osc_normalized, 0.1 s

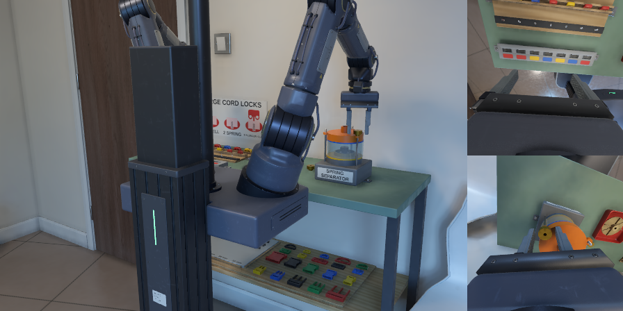R 426 -248 172, 0 0 -100, -37 93 0, 42. L 332 415 197, 0 0 -100, 0 -100 0, 110. Base. Camera -914 -741 442, 78 57 -24, 58 -81 -2

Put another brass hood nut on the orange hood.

[0.004, 0.019, 0.082, 0.000, 0.000, 0.069, 0.24, 0.000, 0.000, 0.000, 0.000, 0.000, 0.000, -1.00, 0.000, 0.000, 0.000]
